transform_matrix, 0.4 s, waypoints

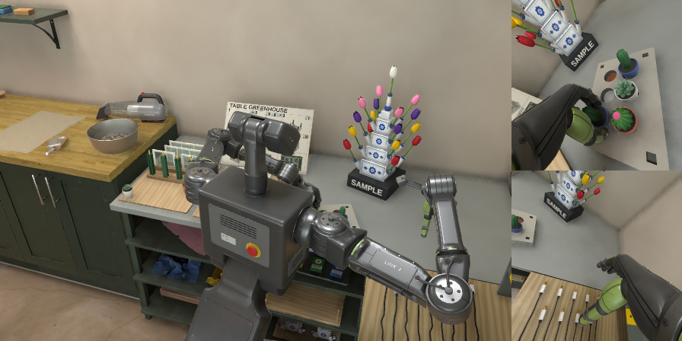R 333 -419 254, 0 0 -100, 100 0 0, 96, tips 15 -12 123, 21 106 124, 4 106 125, -13 107 122, -28 104 102. L 447 29 53, 0 0 -100, -94 35 0, 45, tips 15 -15 124, 24 -75 125, 6 -74 125, -10 -42 56, -22 -41 51. Base. Camera -782 -531 1065, 71 47 -53, 54 -84 -1
right matrix: 0.000 1.000 -0.002 0.333 1.000 0.000 0.000 -0.419 0.000 -0.002 -1.000 0.254; gripper: 0.096; thumb: 0.015 -0.012 0.123; index: 0.021 0.106 0.124; middle: 0.004 0.106 0.125; ring: -0.013 0.107 0.122; little: -0.028 0.104 0.102
left matrix: -0.354 -0.935 0.001 0.447 -0.935 0.354 0.000 0.029 0.000 -0.001 -1.000 0.053; gripper: 0.045; thumb: 0.015 -0.015 0.124; index: 0.024 -0.075 0.125; middle: 0.006 -0.074 0.125; ring: -0.010 -0.042 0.056; little: -0.022 -0.041 0.051
base: 0.000 0.000 0.000

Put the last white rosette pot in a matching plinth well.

right matrix: 0.000 1.000 -0.002 0.333 1.000 0.000 -0.001 -0.419 -0.001 -0.002 -1.000 0.254
left matrix: -0.355 -0.935 0.001 0.447 -0.935 0.355 -0.001 0.030 0.000 -0.001 -1.000 0.056; gripper: 0.057; thumb: 0.015 -0.010 0.124; index: 0.024 -0.083 0.125; middle: 0.006 -0.083 0.126; ring: -0.010 -0.040 0.064; little: -0.021 -0.040 0.055
